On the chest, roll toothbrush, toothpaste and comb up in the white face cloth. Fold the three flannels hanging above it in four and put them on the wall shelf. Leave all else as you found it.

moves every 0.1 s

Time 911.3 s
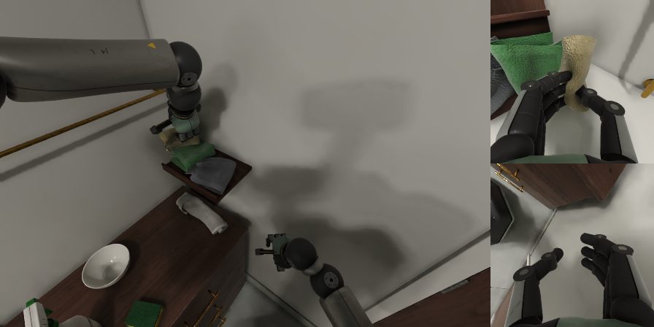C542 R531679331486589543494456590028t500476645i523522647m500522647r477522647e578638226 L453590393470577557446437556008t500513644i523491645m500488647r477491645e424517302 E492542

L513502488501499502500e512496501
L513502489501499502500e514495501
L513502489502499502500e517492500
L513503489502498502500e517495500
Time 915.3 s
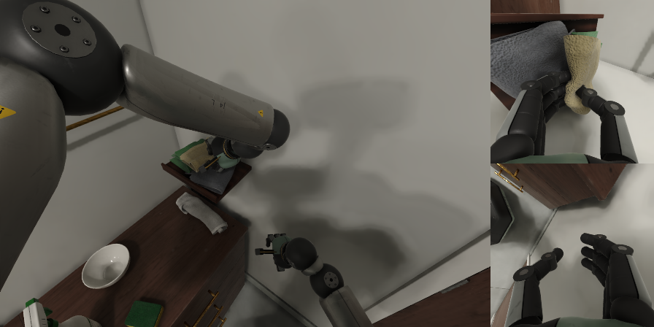C542 R530679331486589543494456590028t500476645i523522647m500522647r477522647e578638227 L480603374455568558449427545008t500513644i523491645m500488647r477491645e461513301 E492542

L499499498
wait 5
Lt500493497i500501500m500506498r500501500
Lt500499499i500496501m500501499r500497501
Lt500505500i500492501m500495499r500492501
Lt500507501i500491501m500494500r500491501
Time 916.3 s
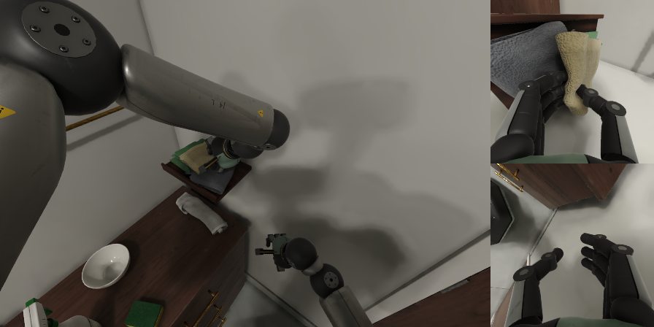C542 R530679331486589543494456590028t500476645i523522647m500522647r477522647e578638227 L480603374455568558449427545014t500516644i523486646m500484646r477486646e461513301 E492542

Lt500507501i500493501m500494500r500492501
Lr500496500
Lt500502500m500499500
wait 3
L501499497501501500500t500504500i500496500m500497500r500496500
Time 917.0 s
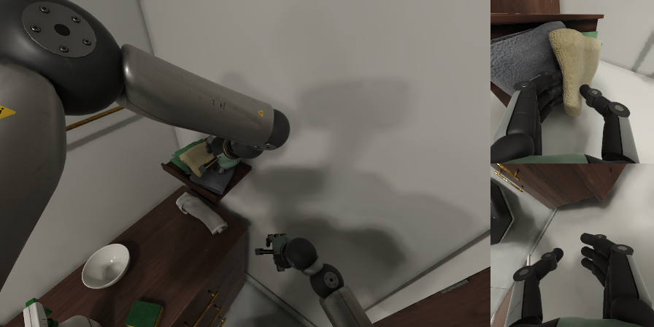C542 R530679331486589543494456590028t500476645i523522647m500522647r477522647e578638227 L480603374455568558449427545023t500521645i523481647m500480647r477481646e461513301 E492542

L504498494501503499500
L506497492501504499500m500497500
L507496490501505499500
L509495489502505498500
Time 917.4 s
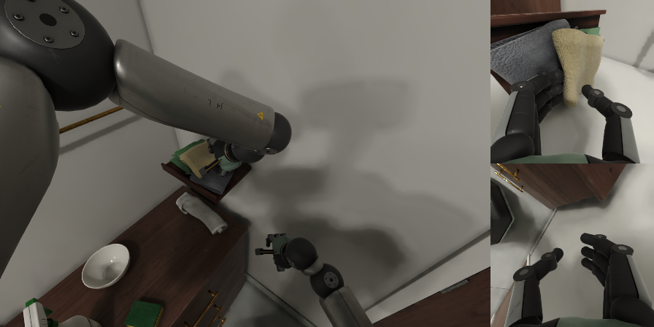C542 R530679331486589543494456590028t500476645i523522647m500522647r477522647e578638227 L483602372459567562451427547029t500525645i523477647m500477647r477477646e460511300 E492542

L509493489502505498500
L507492489500504497500
L506490490500504496500
L504489491499503495500
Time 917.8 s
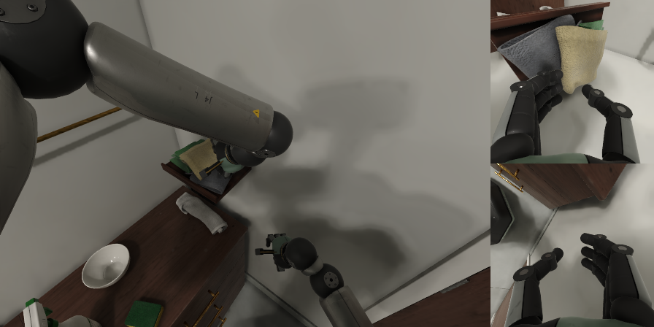C542 R530679331486589543494456590028t500476645i523522647m500522647r477522647e578638227 L487599368466568565451428549030t500525645i523477647m500477647r477477646e457507298 E492542

L503489492499502494500
L502490494499502495500
L501492495499501497500
hold
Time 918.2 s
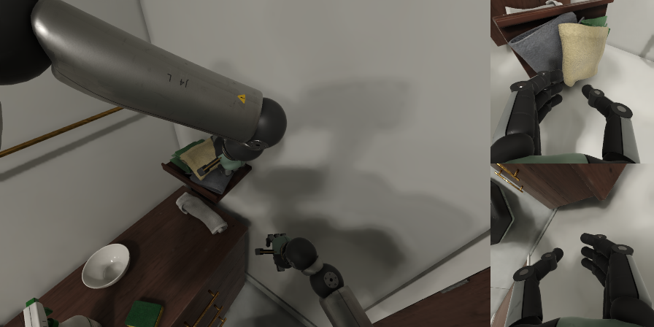C542 R531679332486589543494456590028t500476645i523522647m500522647r477522647e578638227 L489595365473571565447433552030t500525645i523477647m500477647r477477646e451504297 E492542

hold
L500499499
hold
Rt500498500i500502500m500502500r500502500 L499498498t500502500i500498500m500498500r500498500
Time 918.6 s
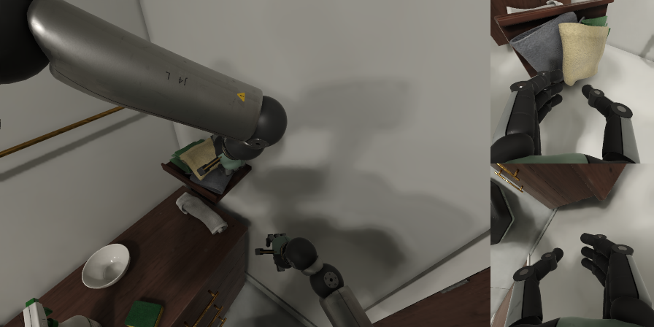C542 R530679331486589543494456590028t500476645i523522647m500522647r477522647e578638227 L489595365473571565447433552030t500525645i523477647m500477647r477477646e451504297 E492542

Rt500495500i500505500m500505500r500505500 L497495496499500498500t500506500i500494500m500494500r500494500e495492495
Rt500492500i500508500m500508500r500508500 L494490493498500496500t500509500i500491500m500491500r500491500e490486491
Rt500490500i500510500m500510500r500511500 L491483489497500495500t500511500i500489500m500489500r500489500e483481486
Rt500488500i500511500m500511500r500512500 L489480486496500494500t500512500i500489500m500489500r500489500e475482485
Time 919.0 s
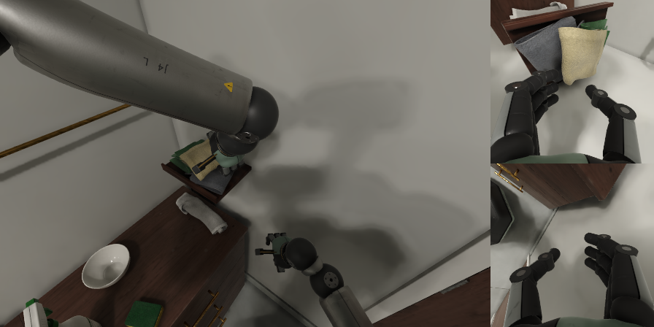C542 R530679331486589543494456590042t500470645i523529647m500529647r477529647e578638227 L487591363476574563444437554046t500532645i523469647m500469647r477469646e447498293 E492542

Rt500488500i500512500m500512500r500512500 L487479484496500493500t500512500i500489500m500488500r500489500
Rt500487500i500512500m500512500r500512500 L486481483496499492500t500512500i500488500m500488500r500488500
Rt500487500i500512500m500512500r500512500 L484485482496499491500t500512500i500488500m500488500r500488500
Rt500487500i500512500m500512500r500511500 L482490481496499490500t500513500i500488500m500488500r500488500
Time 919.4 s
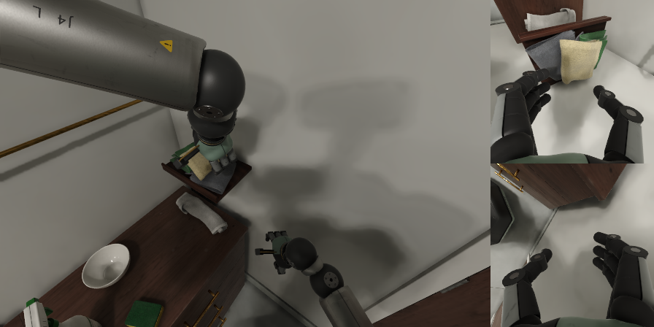C542 R530679332486589543494456590070t500456645i523543647m500543647r477544647e578638227 L481583356485580558437447557073t500546645i523455647m500455647r477455647e432493287 E492542

Rt500487500i500512500m500512500r500511500 L480493480496498490500t500513500i500488500m500489500r500489500
Rt500488500i500511500m500511500r500511500 L478497480496497491500t500513500i500489500m500489500r500489500
L477498483497497491500t500512500i500489500m500489500r500489500
L475498485497497491500e460506484
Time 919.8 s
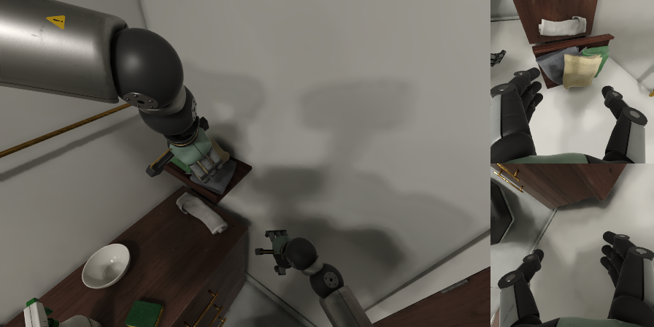C542 R531679332486589543494456590096t500443645i523556647m500556647r477556647e578638227 L472581348495584553428460557101t500560645i523441647m500441647r477441647e413494281 E492542

L474498487497496491500e462508483
L474499488498495492500e462515485
L474499489499495492500e463518485
L474499490499495492500
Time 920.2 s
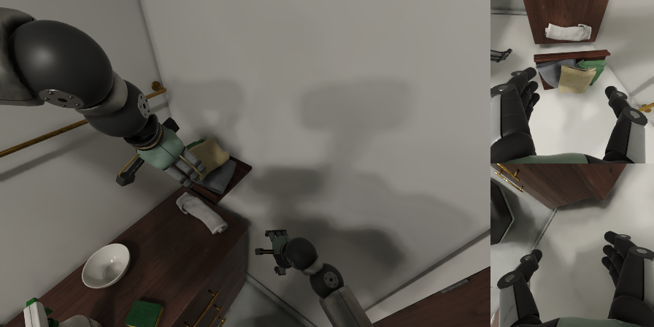C542 R531679332486589543494456590099t500441645i523557647m500557647r477558647e578638227 L461581343503586551420472552109t500564645i523437647m500437647r477437647e396499273 E492542

L474499491499494493500
L473499492499494494500
L474499493499494494500i500500499
L476499493500495494500
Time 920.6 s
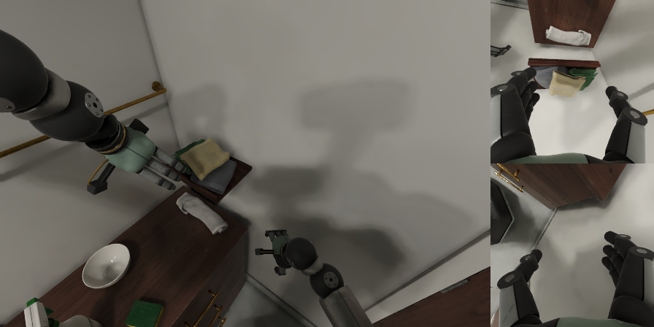C542 R531679332486589543494456590099t500441645i523557647m500557647r477558647e578638227 L449581341507586550413481545110t500565645i523437647m500437647r477437647e383507265 E492542

L481499494500496495500
L486499495500497497500
L493499497500498499500
hold
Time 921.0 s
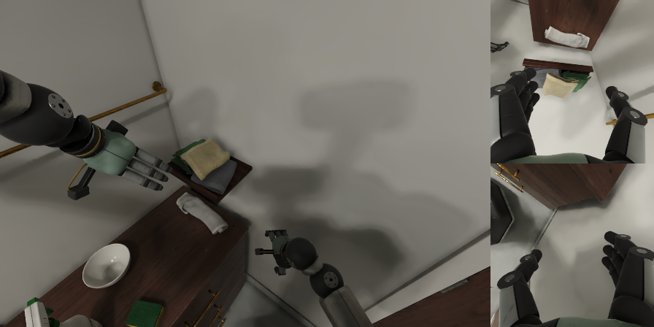C542 R531679332486589543494456590099t500441645i523557647m500557647r477558647e579638227 L442581339510586550410486541110t500565645i523437646m500437647r477437647e377511259 E492542

hold
hold
hold
L501499499
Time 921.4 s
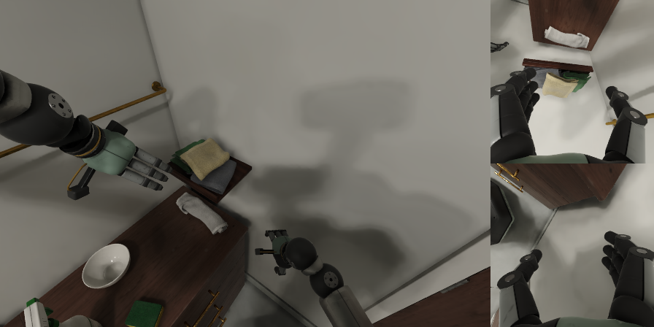C542 R531679332486589543494456590099t500441645i523557647m500557647r477558647e578638227 L442581339509586550410486541110t500565645i523437646m500437647r477437647e376511259 E492542

R501500499 L502499499
hold
hold
R501499499
L501500499
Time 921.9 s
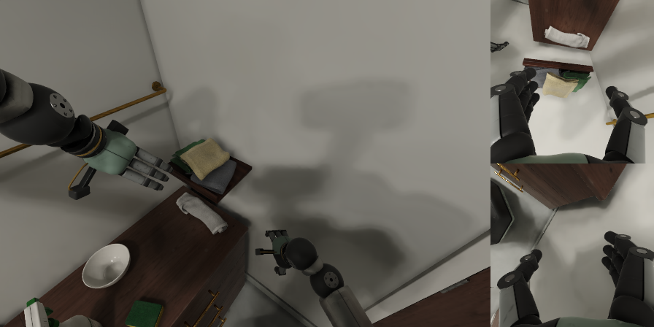C542 R531679332486589543494456590099t500441645i523557647m500557647r477558647e578638227 L442581339509586550410486541110t500565645i523437646m500437647r477437647e377511260 E492542

E508503
L501499499 E531510
E564519
E594528
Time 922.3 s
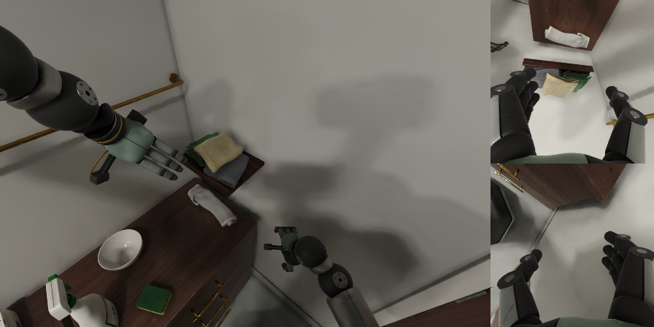C544 R542678328491589544504456590099t500441645i523557647m500557647r477558647e577638219 L456580346515586549415486551110t500565645i523437646m500437647r477437647e381510274 E499544

E612534
E612534
E595528
E562518
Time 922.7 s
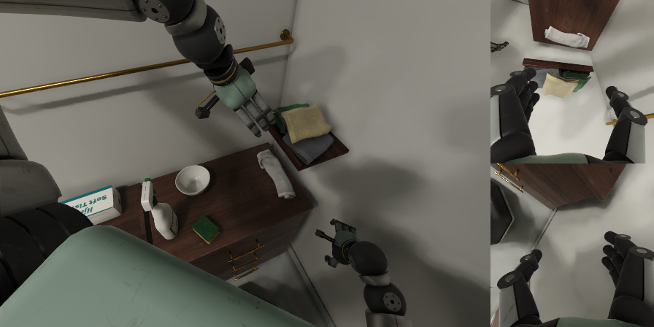C552 R583676302512589543545456578099t500441645i523557647m500557647r477558647e564635188 L513577357536586537448486584110t500565645i523437646m500437647r477437647e415508327 E526552

hold
hold
hold
hold
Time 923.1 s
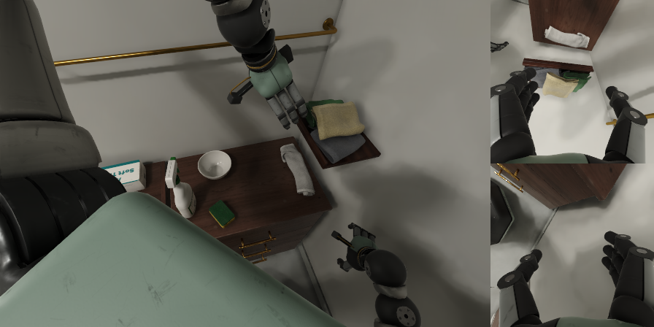C554 R590675293517589541553456573099t500441645i523557647m500557647r477558647e559634182 L527577356540586533457486589110t500565645i523437646m500437647r477437647e425507337 E532554

hold
hold
hold
hold
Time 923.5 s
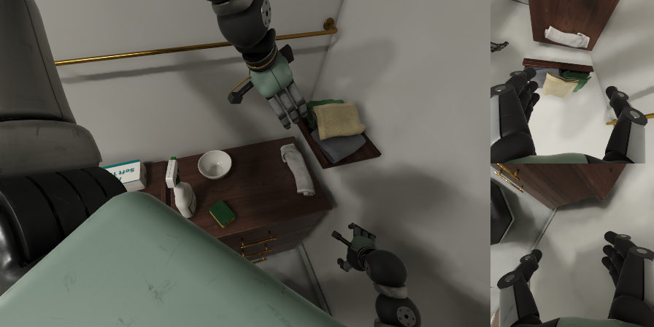C554 R590675293517589541553456573099t500441645i523557647m500557647r477558647e559634182 L527577356540586533457486589110t500565645i523437646m500437647r477437647e426507337 E532554

hold
hold
hold
hold
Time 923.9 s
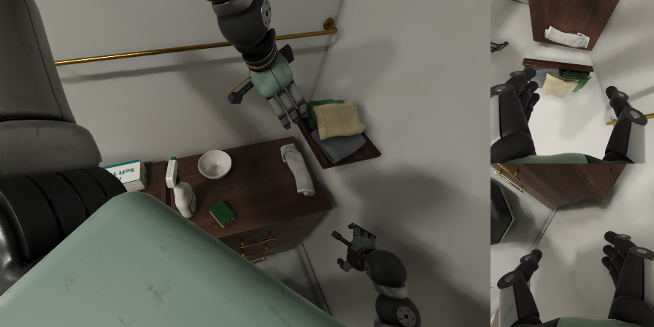C554 R590675293517589541553456573099t500441645i523557647m500557647r477558647e559634182 L527577356540586533457486589110t500565645i523437646m500437647r477437647e426507337 E532554

done
